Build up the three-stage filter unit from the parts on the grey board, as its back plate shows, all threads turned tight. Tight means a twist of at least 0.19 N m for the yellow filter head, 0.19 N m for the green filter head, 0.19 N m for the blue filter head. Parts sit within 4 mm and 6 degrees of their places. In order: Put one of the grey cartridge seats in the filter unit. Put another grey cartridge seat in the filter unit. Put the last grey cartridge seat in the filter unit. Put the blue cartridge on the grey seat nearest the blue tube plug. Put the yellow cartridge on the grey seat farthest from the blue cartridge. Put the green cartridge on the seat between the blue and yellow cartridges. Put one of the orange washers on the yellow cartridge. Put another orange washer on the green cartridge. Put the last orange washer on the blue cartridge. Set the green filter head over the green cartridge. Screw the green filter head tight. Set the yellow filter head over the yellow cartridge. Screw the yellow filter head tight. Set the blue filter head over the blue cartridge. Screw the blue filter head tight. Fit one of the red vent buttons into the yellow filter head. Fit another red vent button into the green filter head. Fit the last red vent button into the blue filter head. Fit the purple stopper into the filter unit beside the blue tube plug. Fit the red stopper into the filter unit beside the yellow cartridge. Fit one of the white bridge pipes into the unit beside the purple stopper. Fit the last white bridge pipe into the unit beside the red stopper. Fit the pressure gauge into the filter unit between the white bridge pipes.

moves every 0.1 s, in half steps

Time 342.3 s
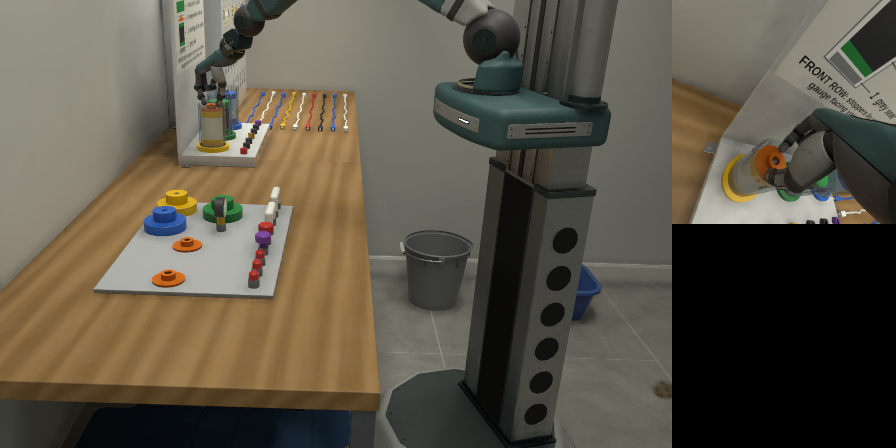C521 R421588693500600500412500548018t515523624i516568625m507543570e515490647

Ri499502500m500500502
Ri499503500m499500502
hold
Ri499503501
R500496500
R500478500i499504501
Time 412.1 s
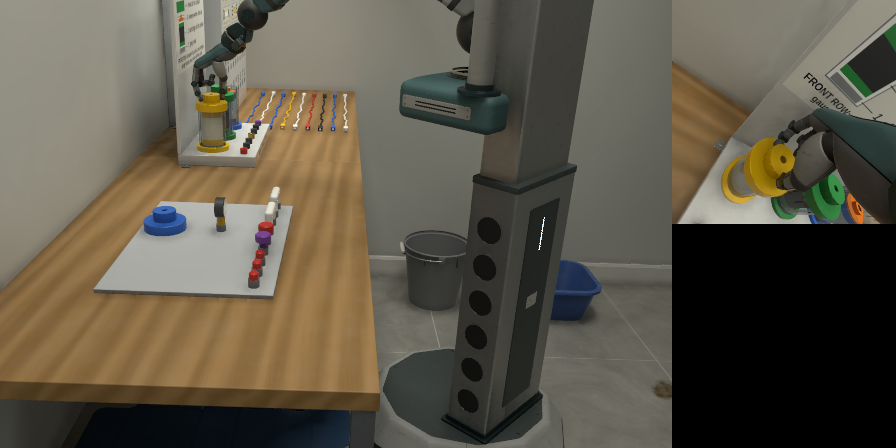C521 R421584692500600500403500524017t498524623i525568625m507544570e520480671

Rt522514497i491486496
Rt521516497
Rt516515498i497486497
Rt516508500i497493498
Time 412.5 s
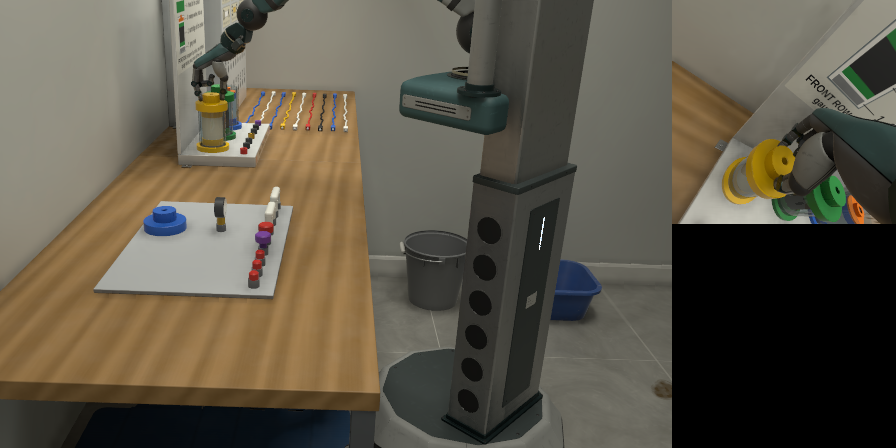C521 R421584691500600501403500524020t500521623i518569626m507544570e519480670

Rt517498502i496503500
Rt516494502i496507500
hold
Rt502497500
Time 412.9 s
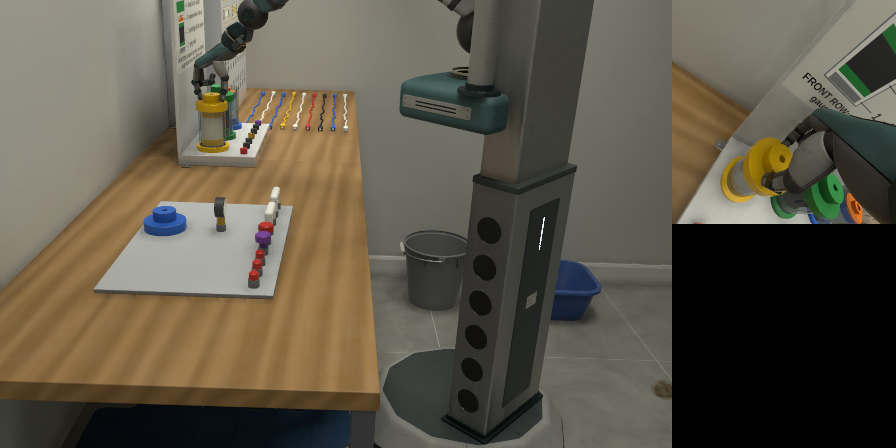C521 R421584692500600500403500525029t517515625i514576626m507544570e520480671

Rt499498500i501501500
hold
Rt500501500i500501500
Rt499501500i500501500m500500503
Ri500501500m499500505
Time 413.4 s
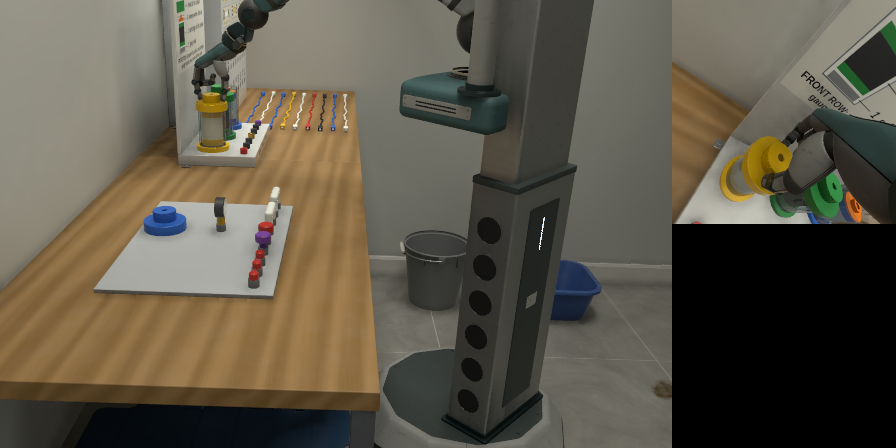C521 R421584693500600500403500525030t515515625i515577626m507544571e520480671

Rt499500500i500502500
Rt500497500i501504500m500500502
Ri500504500
hold
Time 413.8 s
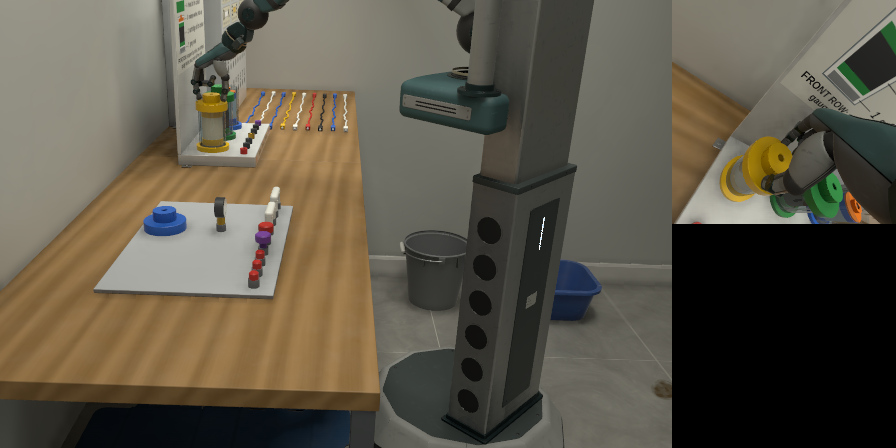C521 R421584693500600500403500525034t515513625i515581626m506544574e520480671

hold
R500486500
R500466500
R500452493
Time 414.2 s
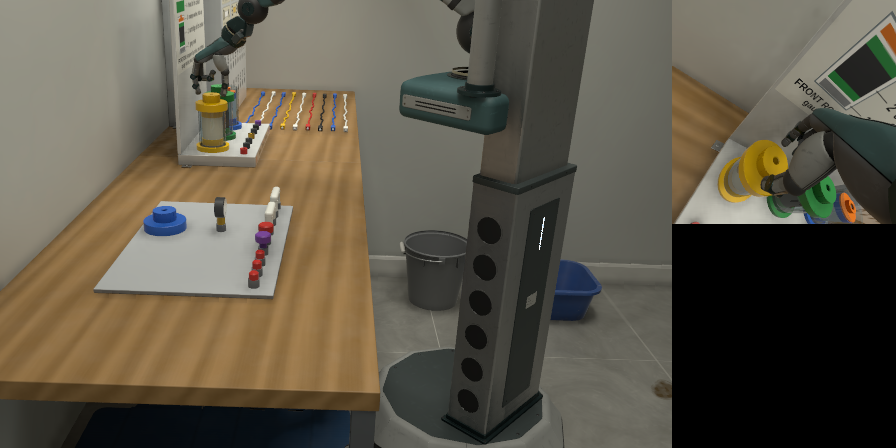C521 R421579693500600500403500525035t515512625i515581626m506544574e521479671

R500446483500498500500
R498468455500492500500
R498498423500488500500t500499500i500501500
R497520400500484500500
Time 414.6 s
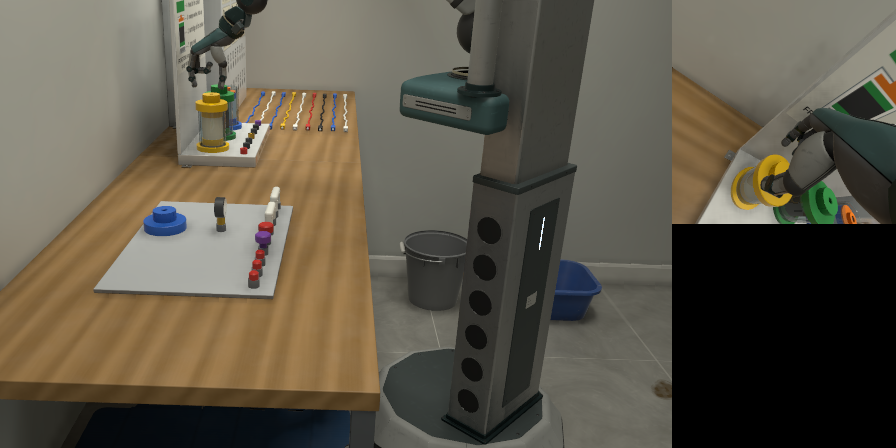C521 R421575680500600500402500518035t515512625i515582626m506544574e524475666

R497528386500480500500
R497532379500478500500
R497534376500478500500
R496534374500480500500
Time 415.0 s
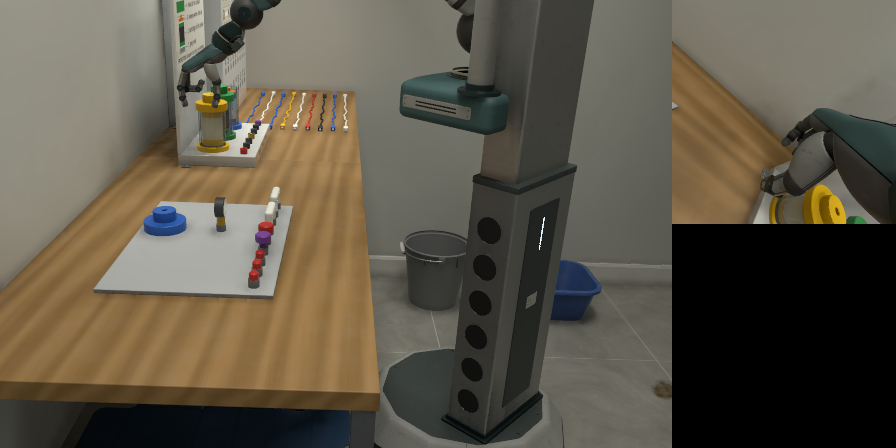C521 R420582655500600501400500502036t515512625i515582626m506544574e521477657

R496532374498480501500
R498532373500480500500
R499534375500480500500
R497534376500480500500
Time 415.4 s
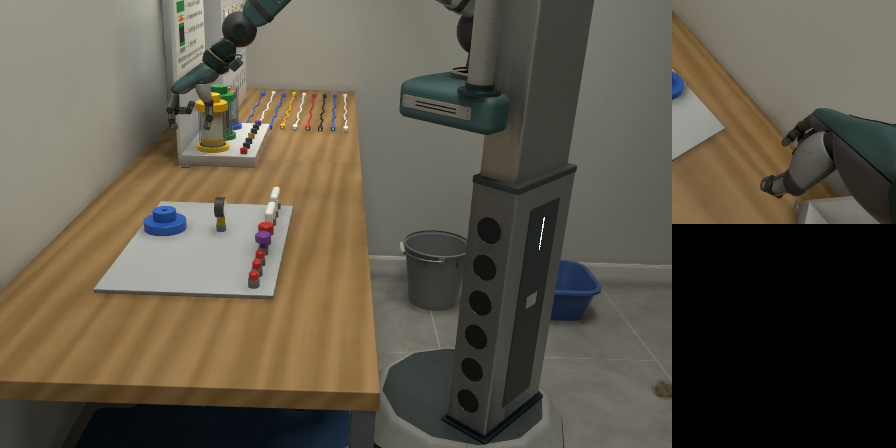C521 R419589628500600500401500486036t515512625i515582626m506544574e517482646

R496534374500480500500
R498532373500480500500
R499532375498480501500
R498532377498482501500
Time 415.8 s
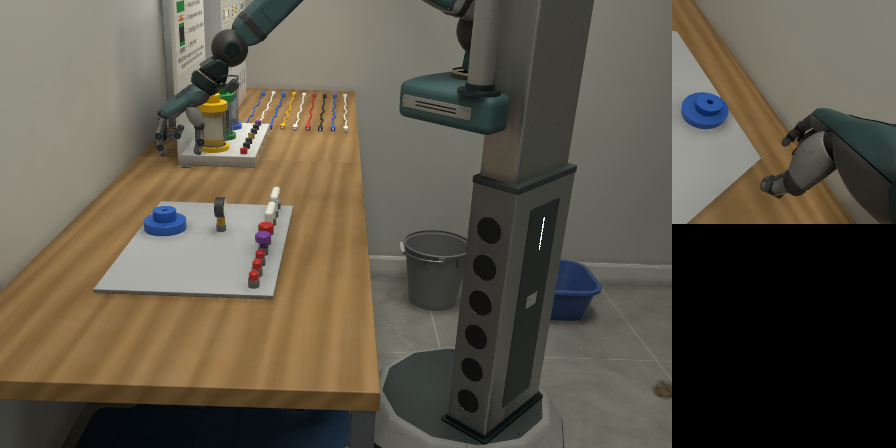C521 R418596601500600500404500471036t515512625i515582626m506544574e513490635

R498534377498482501500
R498532380500482500500
R500530386500484500500
R500528401498486501500
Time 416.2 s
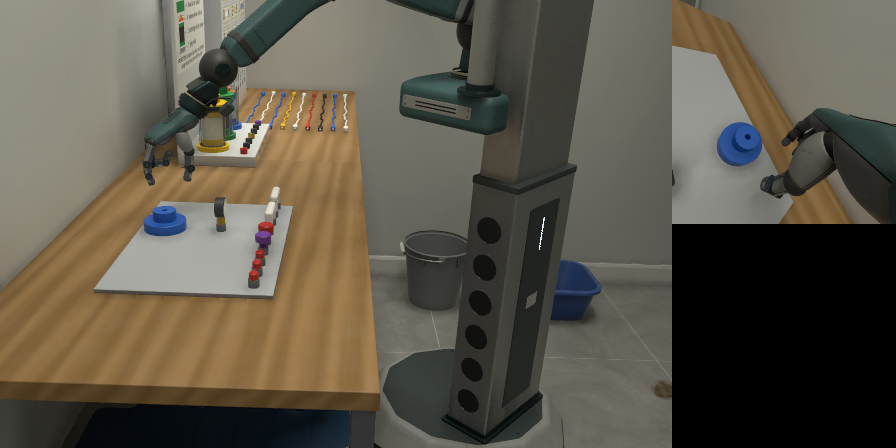C521 R418604576501600501409501459036t515512625i515582626m506544574e511503623

R501524420498490501500
R499518442498492501500
R500514461
R501508480498498501500
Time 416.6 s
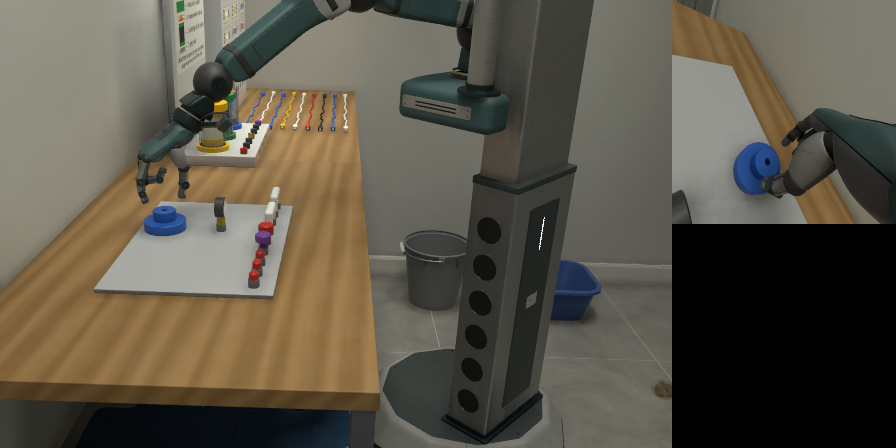C521 R418608565500600500411500455036t515512625i515582626m506544574e510512617

R501502494
hold
hold
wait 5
R498510501
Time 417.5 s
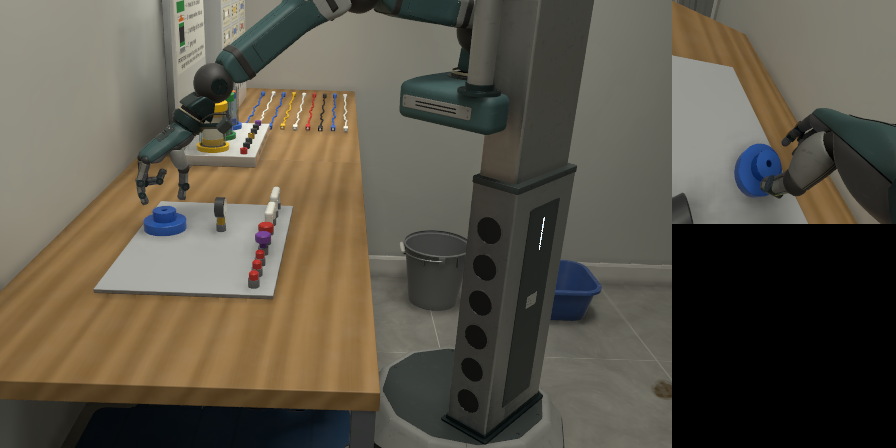C521 R418608564500600500411500455036t515512625i515582626m506544574e510512616

R498524501
R500530500
R500528500t500504500i500496500
R500522500
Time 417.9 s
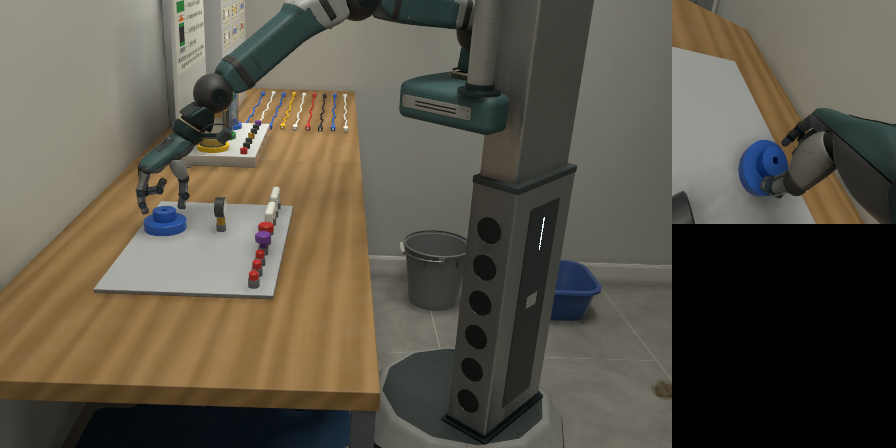C521 R417613564500600500411500455035t515512625i515582626m506544574e509517616

R501516502t500505500i500495500
R500508500t500504500i500495500
Rt500504500i500494500
Rt500504500i500494500
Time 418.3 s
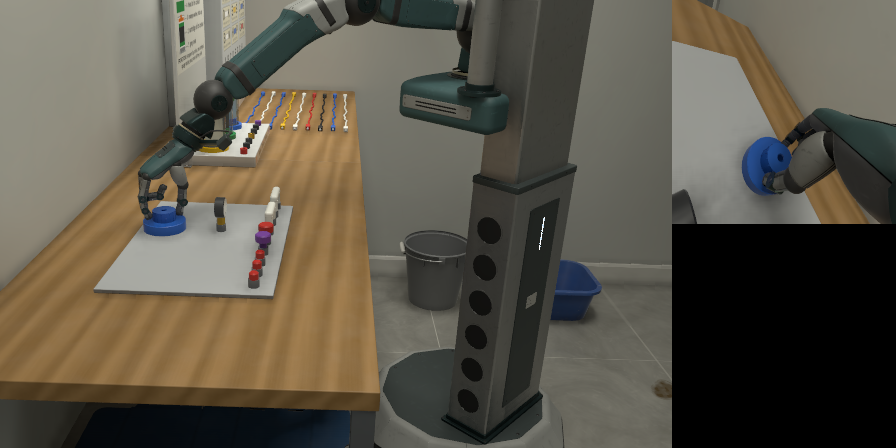C521 R417615564500600500411500455027t515517625i515575626m506544574e509518616

R501500502t500501500i500493500
Rt500505499i501494499m500500499
Rt501510498i502490498m500500497
Rt501516497i502486497
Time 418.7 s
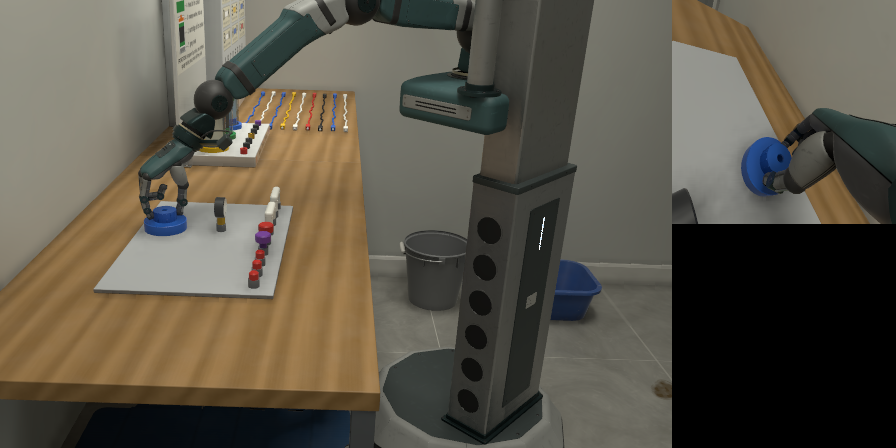C521 R417616565500600500411500455025t515518625i515572626m507544573e509518616

Ri501486497m500500497
R500496500t501517497i501484496m500500497
R500480500m500500497
R501458504m500500497
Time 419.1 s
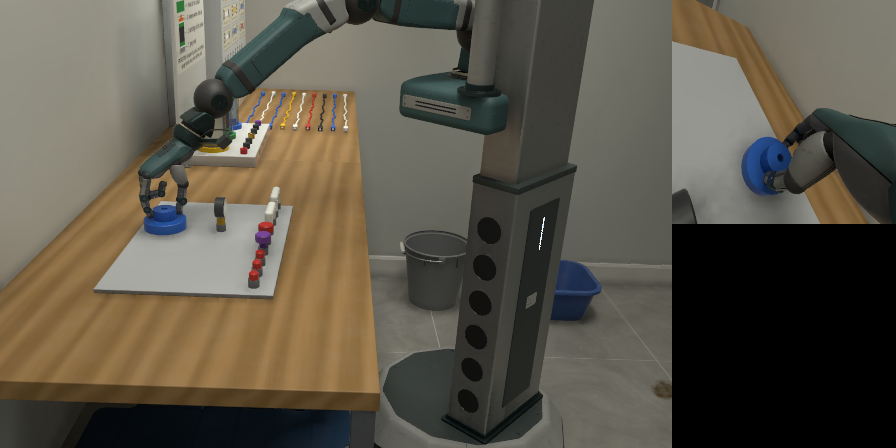C521 R417614565500600500411500455024t515519624i515572625m507544569e509517616

R502436520500502500500t501518496i502484496m500500497
R501424543500504500500m500500497
R502432577500510500500m500500497
R504448604502514499500
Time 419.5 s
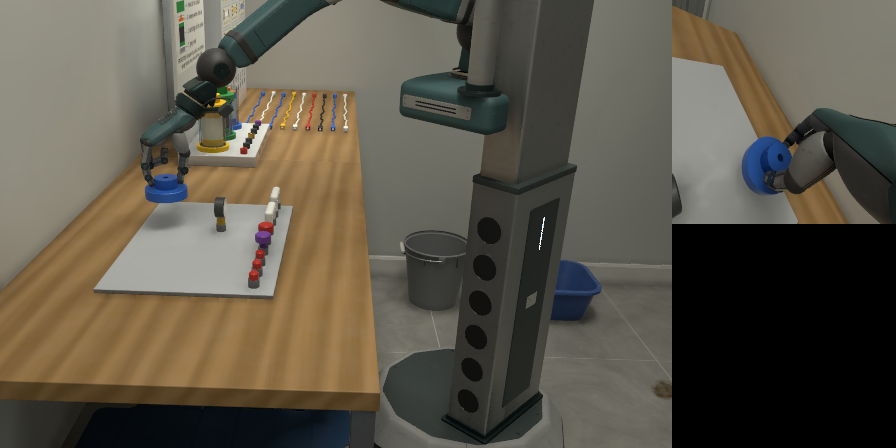C521 R418600574499600500409499458023t515519624i514572625m507544565e512502621

R503458617502516499500t501517497i503483496m500501498
R502460623500518500500
R503462624500520500500
R503462624501520497500
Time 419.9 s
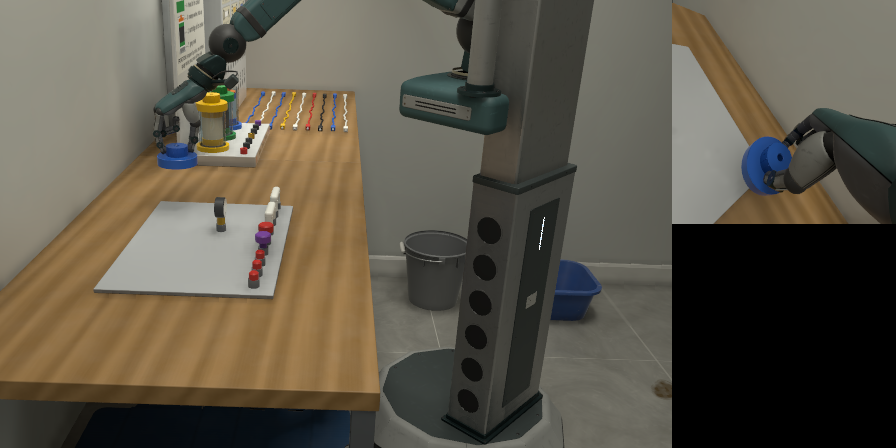C521 R418591600499600500404499471024t515519624i515572625m507545564e515488633

R502462623502518499500
R503464624502518499500
R502462627502520499500
R502462627500522500500
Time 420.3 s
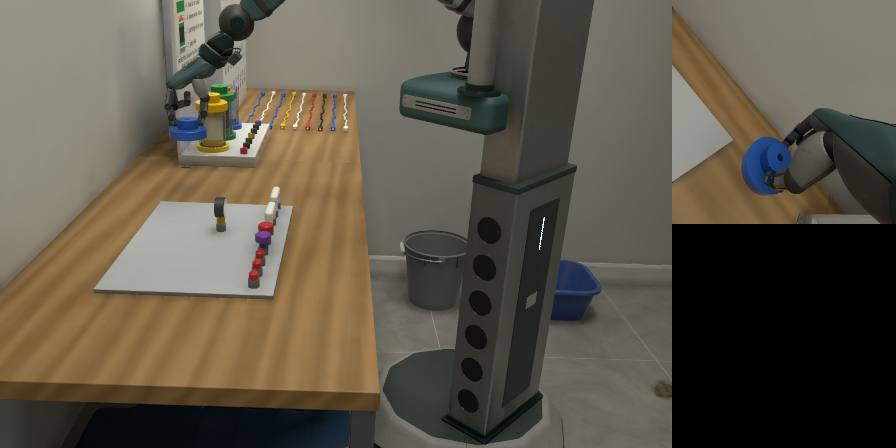C521 R419583626500600500401500485024t515519624i515572625m507545564e519480645

R503462624500522500500
R503462624502520499500
R501462625502520499500
R502464627500522500500
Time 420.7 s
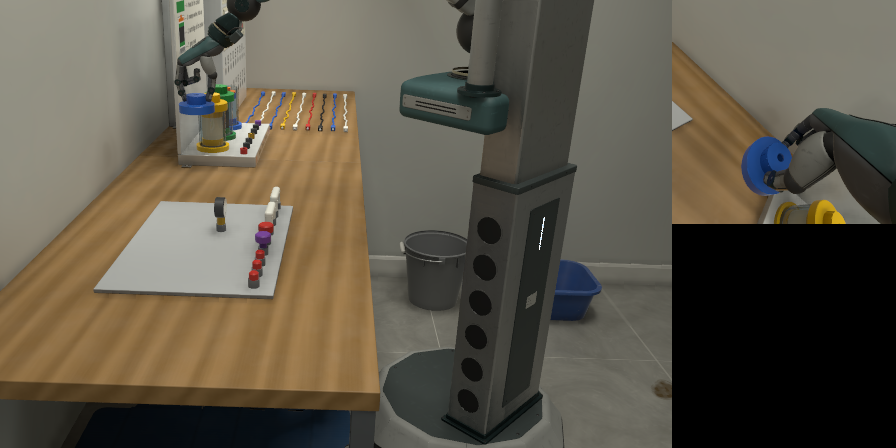C521 R420575653500600500400500501024t515519624i515572625m507545564e523474655

R503468629500522500500
R505476628502520499500
R503482629500520500500
R503488629500522500500
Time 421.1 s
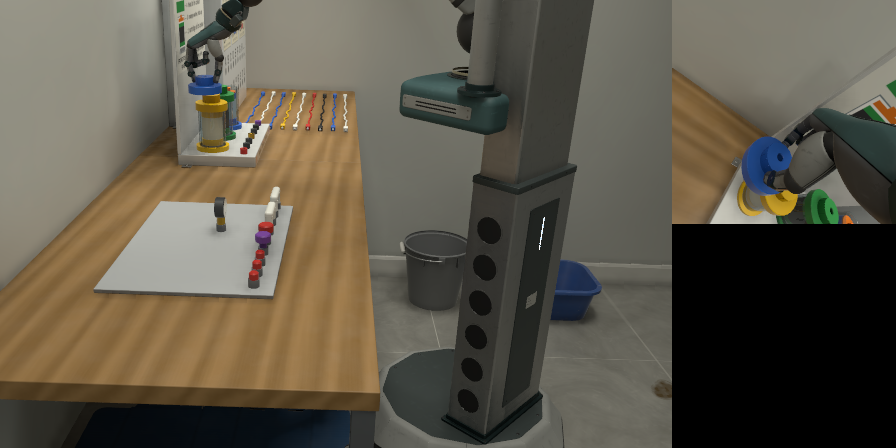C521 R420569680500600500402500518024t515519624i515572625m507545564e525473665

R504494633500522500500
R506498632500520500500
R506500632500520500500
R505500630501520502500
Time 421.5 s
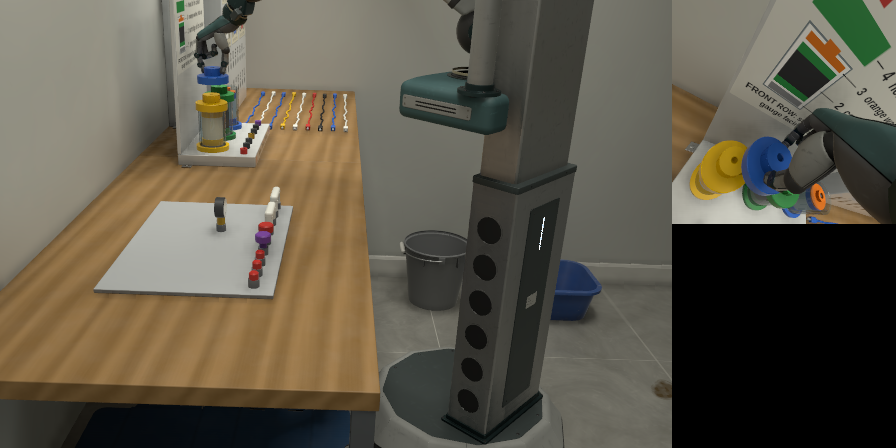C521 R421568708501600500406501534024t515519624i515572625m507545564e524477675

R505500630501518502500
R506502629500518500500
R504508623500518500500
R503516614501516502500
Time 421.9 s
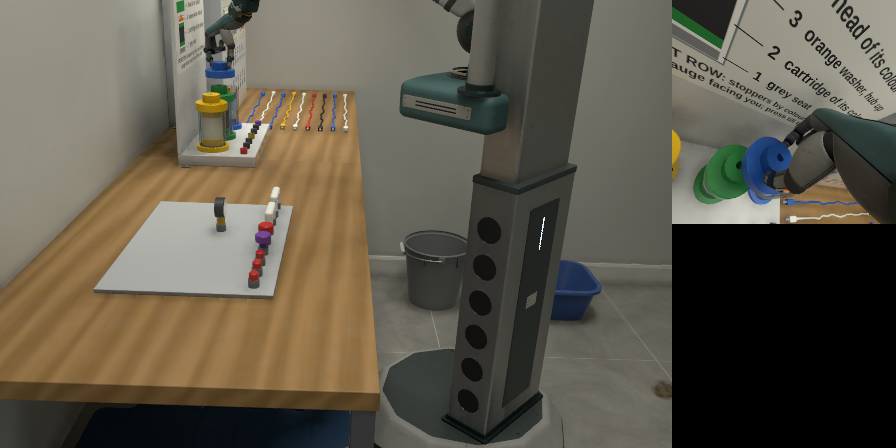C521 R422569735501600500412501547024t515519624i515572625m507545564e522485687

R504524594501512502500
R505530571500508500500
R504528545500506500500
R502522528
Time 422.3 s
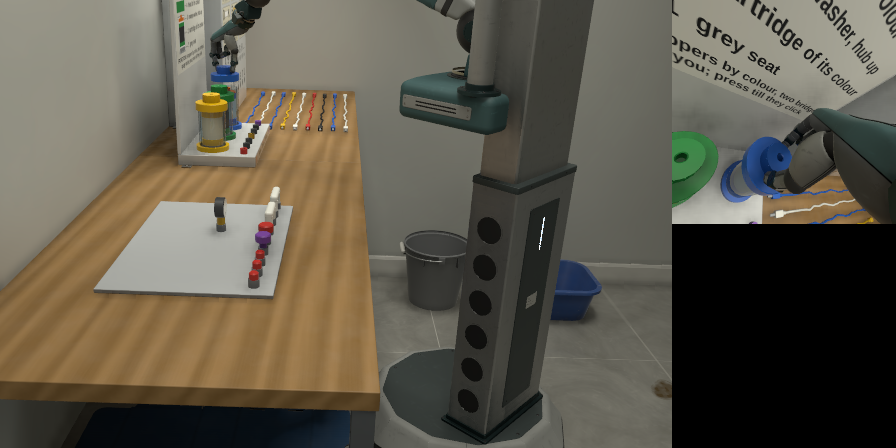C521 R422575751501600499415501553024t515519624i515572625m507545564e519495694

R502510513
R502504503501500502500
hold
hold
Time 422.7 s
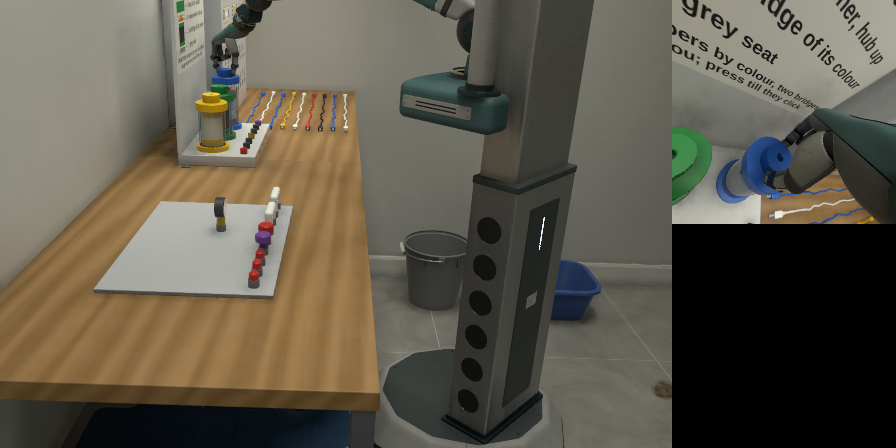C521 R422577753500600500416500554024t515519624i515572625m507545564e519496695

hold
hold
R501510502
R502522503
R501524504
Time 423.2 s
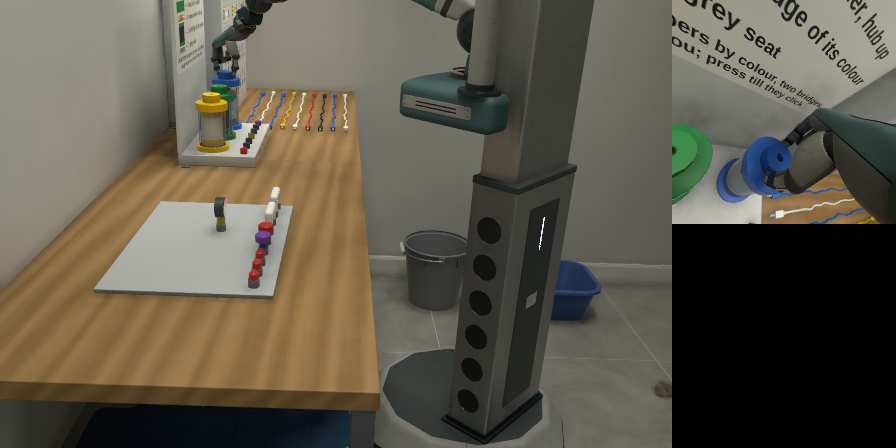C521 R423579753500600500416500554024t515519624i515572625m507545564e519497696

R501518502
hold
R500504500
hold
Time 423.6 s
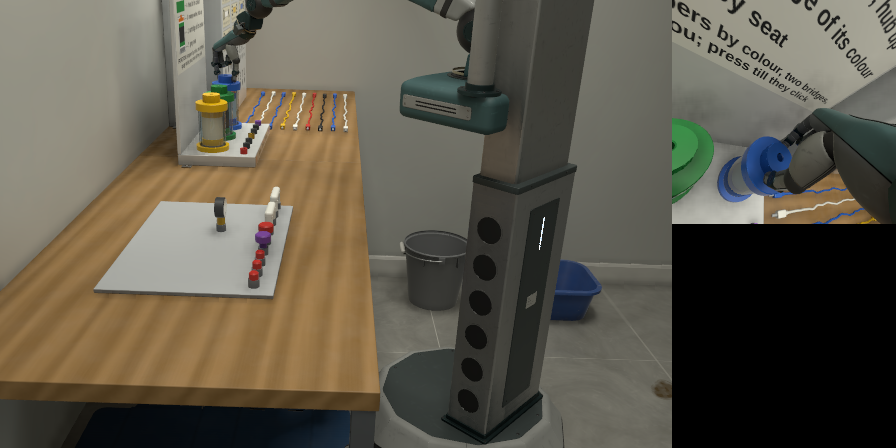C521 R423581753500600500416500554024t515519624i515572625m507545564e519498696

hold
Rt501509499i501492499
Rt501500500i500499500
Rt500498500i500502500
Rt500496500i500504500
Rt500491500i500511500m500499503
Rt500491500m500499506
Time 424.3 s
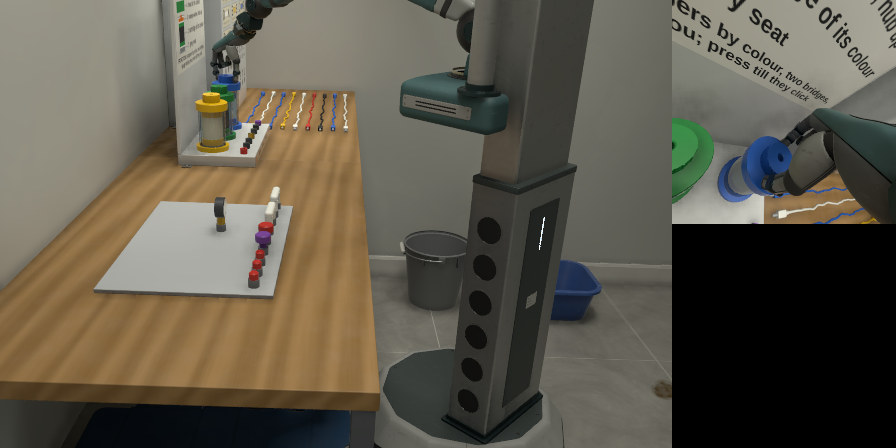C521 R423582753500600500416500554035t515512625i515580626m507544565e519498696

Rt500496500m500499507
Ri500502500m500500506
R505498494m500500505
R517494486t500501500
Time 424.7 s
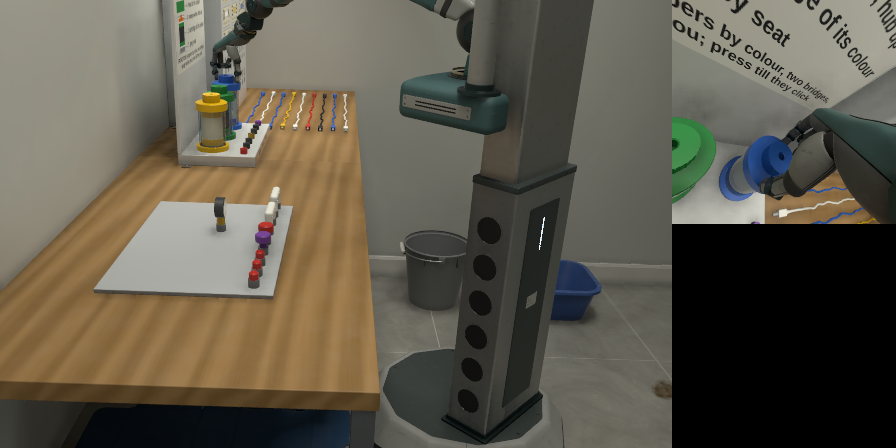C521 R423582752500600500416500554039t515510625i515584626m507543573e519497696

R525492487
R530496498500502500500
R532500505499504498500i500496500
R536500502i500492500
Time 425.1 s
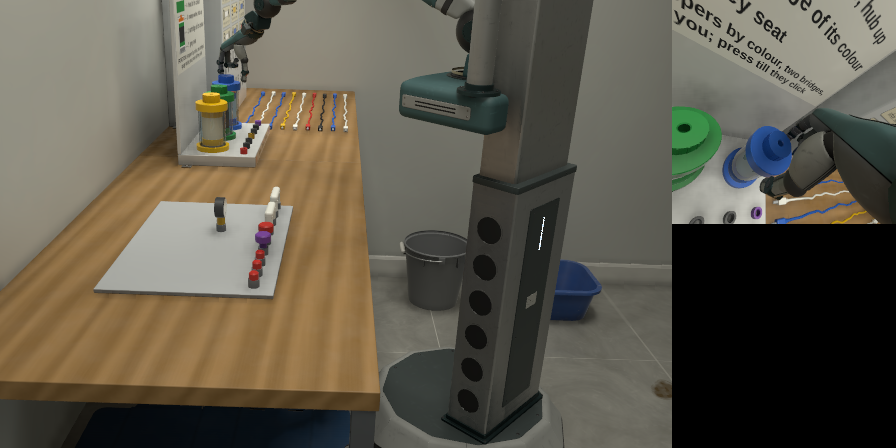C521 R429581752500600500417500555043t515510625i514593625m507543574e522491695

R533500492500502500500i500488500
R529502478500500500500i501485501
R516500467i503483501
R503500459499494498500i505482501
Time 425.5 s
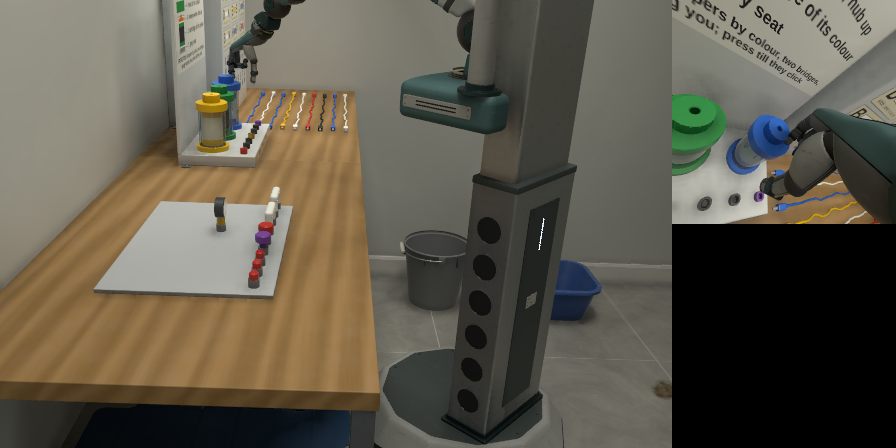C521 R436581750499600500417500556038t515510625i513583625m507543574e525486694

R484502455501492497500i505486500
R467504459502490499500
R463504477i502504500
R466504497i501510501
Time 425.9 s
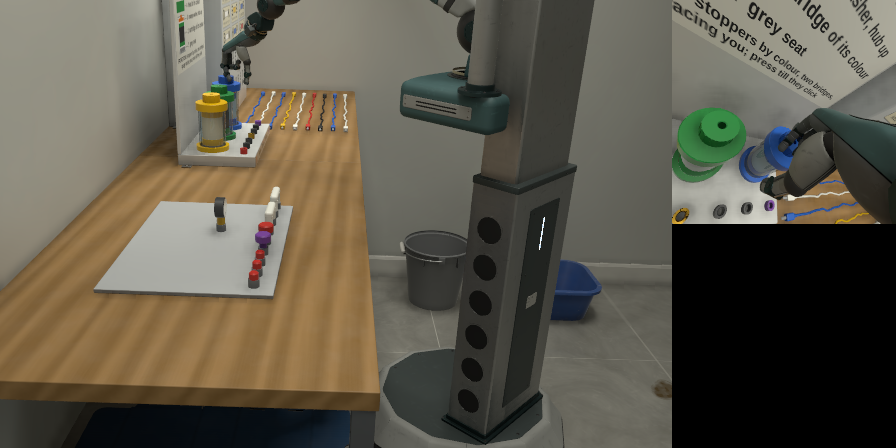C521 R430581743500600500415500552030t515510625i518567624m507543574e524486691

R470504509499498498500i500513501
R474504523i499517502
R484504533500502500500i499519501
R498504540500506500500i496520501
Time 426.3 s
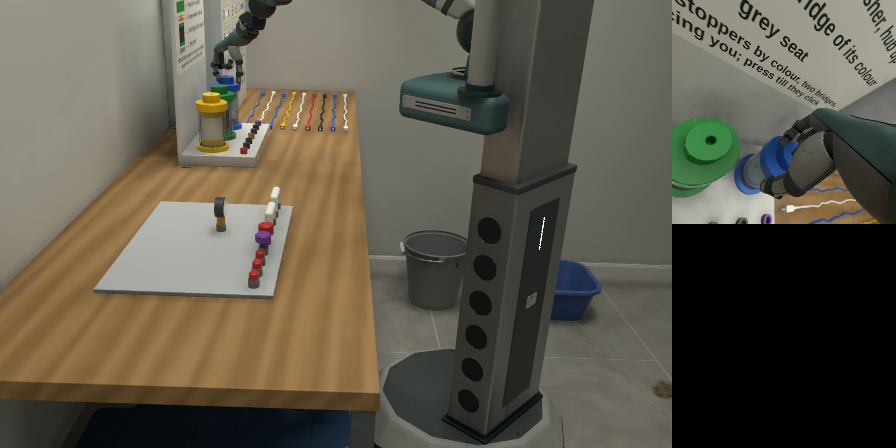C521 R425581746500600500414500552038t515510625i520583626m507543574e521492692

R514504541i495514499
R524504532500506500500i495505499
R529502517500506500500i496499500
R528500502i498496500
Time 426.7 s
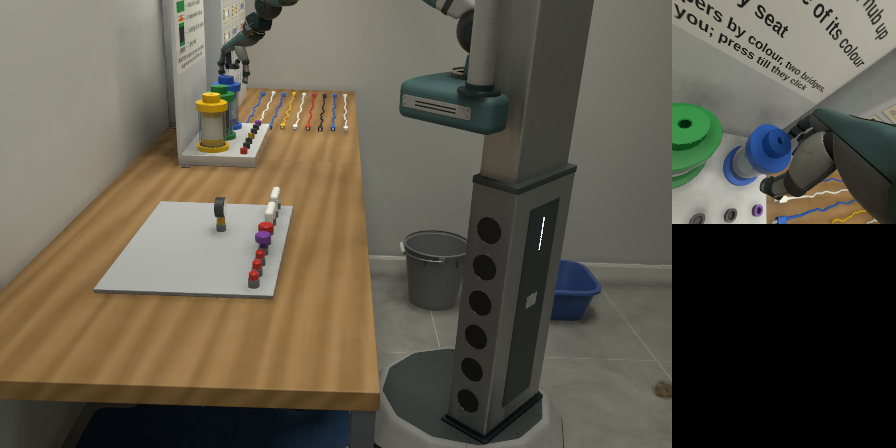C521 R430582752500600500417500555044t515510625i514595624m507543574e522492695

R528500491i499493501
R526500482i501489501
R517500471500498500500i503485502
R504500463500496500500i504482502
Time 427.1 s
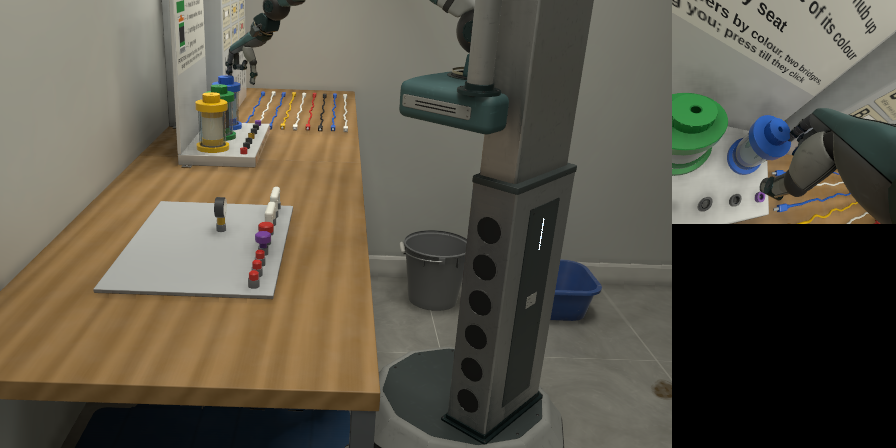C521 R435582751499600500417500556044t515510625i511595624m507543574e525487694

R487500456499492498500i504480502
R469502451501490497500i505481501
R452504455502488499500
R449506475i503503500
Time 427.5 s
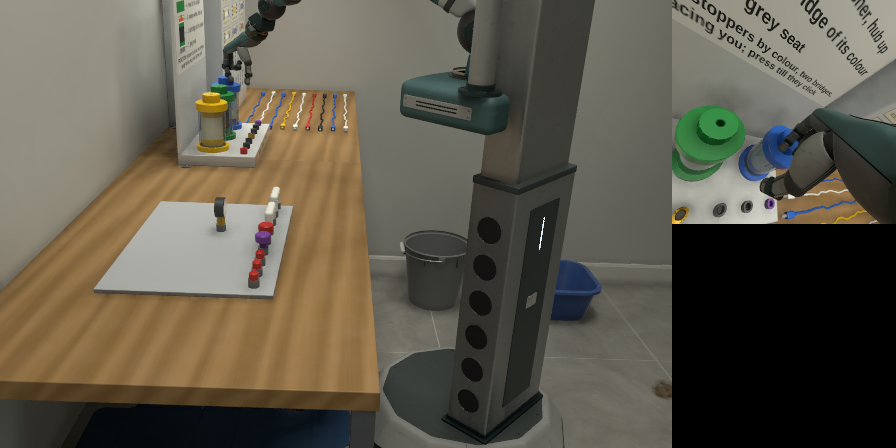C521 R430582743500600500415500553030t515510625i516568625m507543574e524487691

R463506503i501510501
R476504521i500513501
R485504532500502500500i499517501
R497504541500504500500i498518501
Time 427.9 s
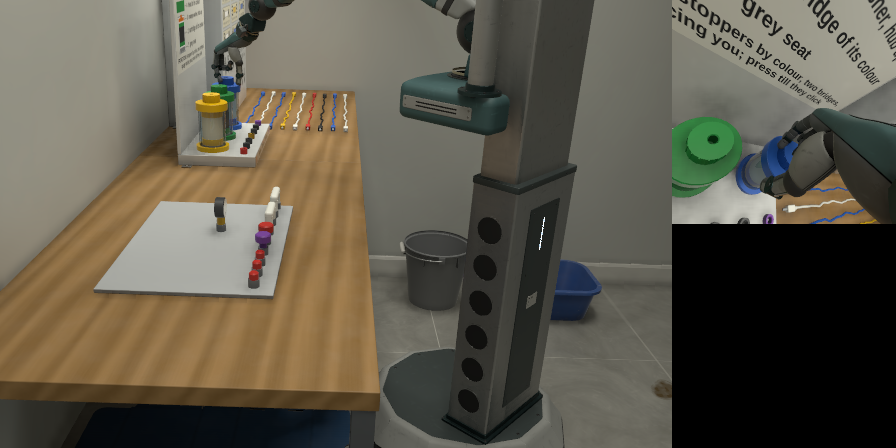C521 R425582746500600500415500552034t515510625i520576625m507543574e520492692

R507504542500506500500i497518500
R511504526i496508499
Ri497502500
R501500497500500500500i496498500
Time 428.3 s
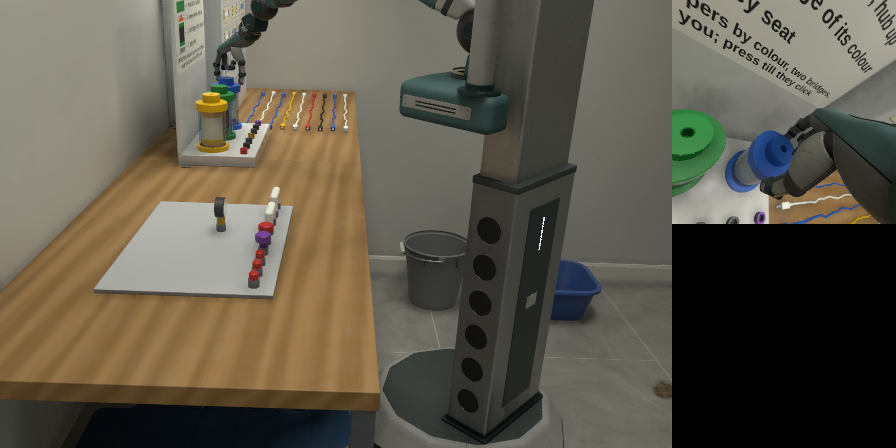C521 R426582750500600500416500554042t515510625i516592625m507543574e520494695

R499500498i496496500
R505500504i498494500
R516500509500502500500i499493501
R526498509500504500500i500492501
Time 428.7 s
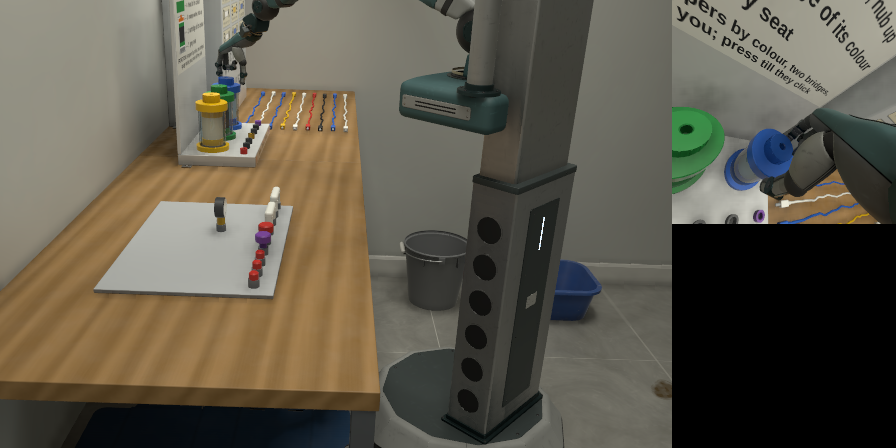C521 R428582751500600500416500555042t515510625i513591625m507543574e521493695

R531500503i501490501
R530500491i501488501
R527500479i503486501
R517500469499498498500i504483501
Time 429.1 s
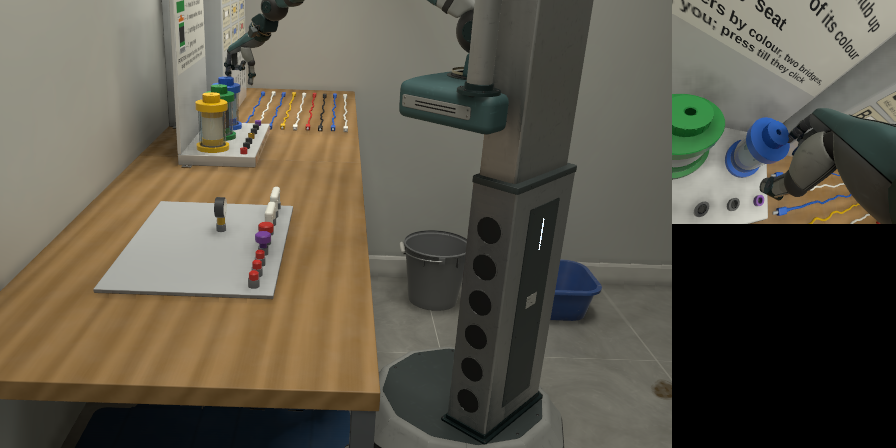C521 R434583751499600500417500556042t515510625i512592625m507543574e524488694

R505500458499494498500i504481500
R489502452501492497500i504484500
R470502450502490499500i505487500
R458502461502490499500i503498500
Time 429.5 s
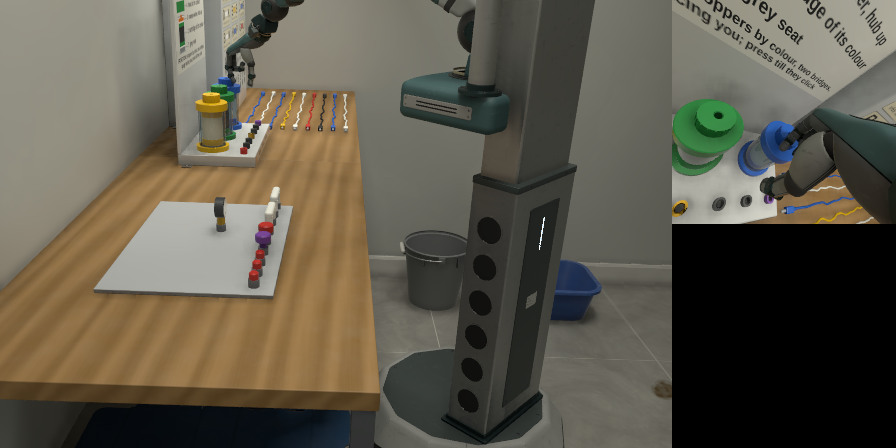C521 R432582744500600500415500553031t515510625i516570624m507543574e524486692

R461504486i502505501
R470504506i500508501
R474504515i500513501
R471504518i499517501
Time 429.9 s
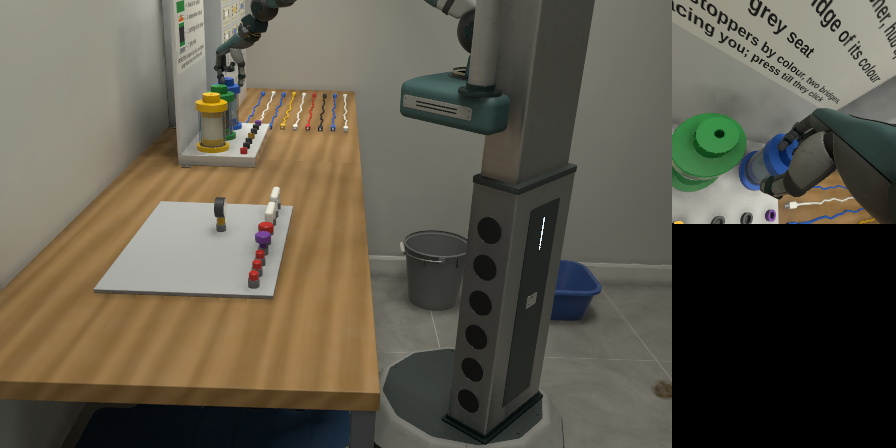C521 R426583744501600500414500551031t515510625i519570624m507543574e521491692

R468504510500498500500i499519501
R474502511i497520501
R483500521500502500500i497508500
R495498528500504500500i498498500
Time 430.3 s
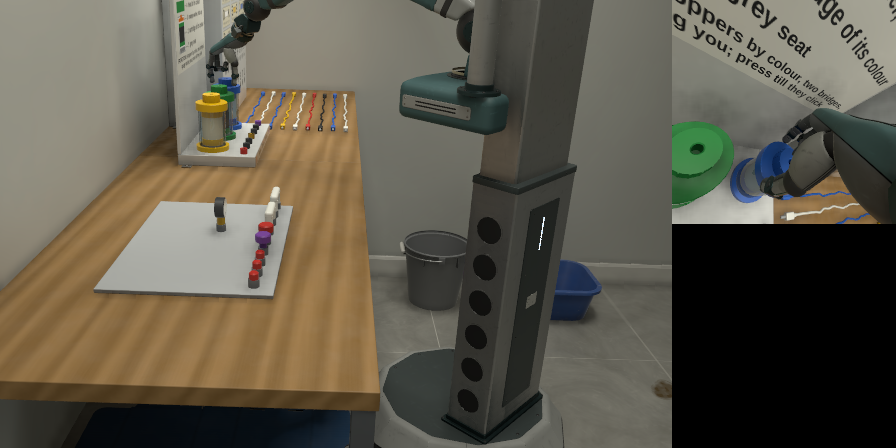C521 R421583748501600500414501552040t515510625i515588625m507543574e518497694

R503504532500506500500i499495500
R506506527
hold
hold
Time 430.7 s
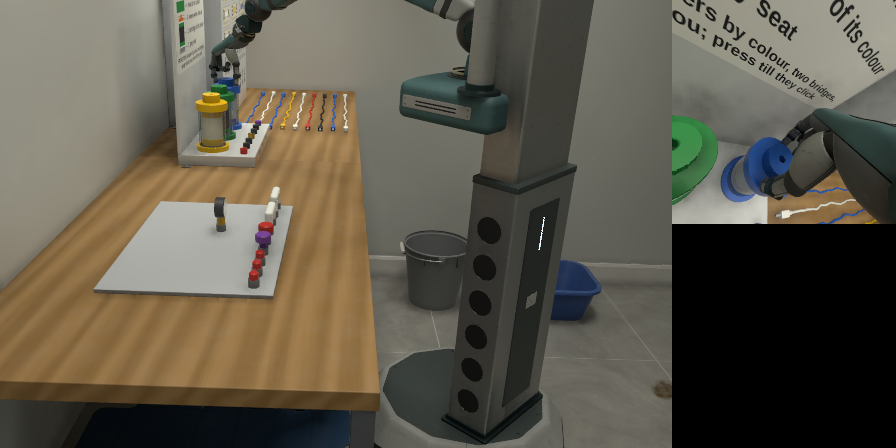C521 R422584752501600500415501553038t515510625i515584625m507543574e518499696

hold
hold
Rt500503500i500495500
hold
Rt500503500i500495500
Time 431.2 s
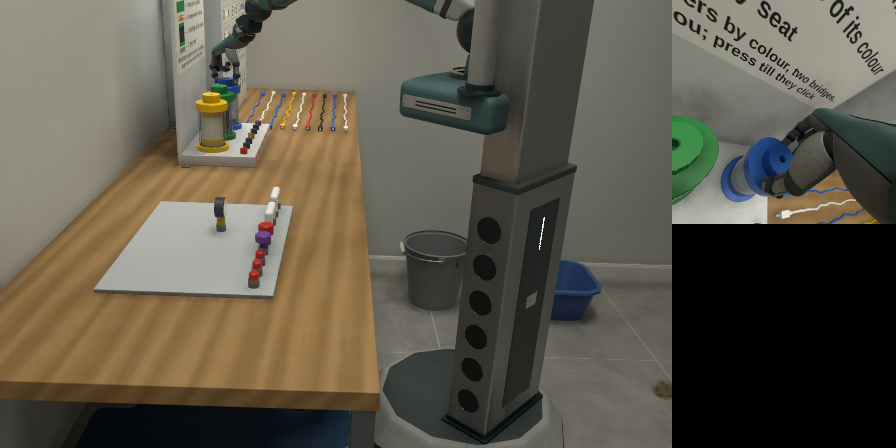C521 R422584752501600500415501553034t515512625i515579626m507543574e518499696

Rt500503500i500495500
Rt500503500i500495500
Rt500504500i500495500
Rt500504500i500494500
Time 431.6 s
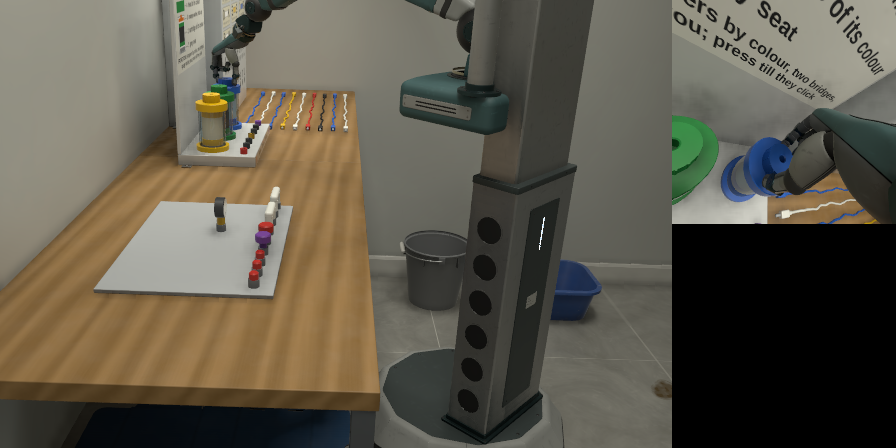C521 R422584752501600500415501553027t515516625i515574626m507543574e518499696

Rt500504500i500494500
Rt500505500i500499500
Rt500501499i500497499
Rt501507499i501491498m500500499
Rt501512498i502484497m500500497
Rt501516497i502482496
